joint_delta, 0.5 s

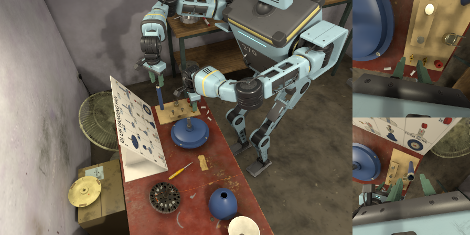R joints 135 32 -109 84 -74 82 32, 576 -192 958, 0 0 -100, 29 -96 0, 45. L joints 111 1 -100 85 84 -80 -114, 455 -66 812, 0 0 -100, -31 -95 0, 30. Torso joints 392. Camera 958 695 1733, -31 -60 -74, -83 54 -9

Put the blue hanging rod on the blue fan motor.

R464499490502474465506500 L472494484484475520503500
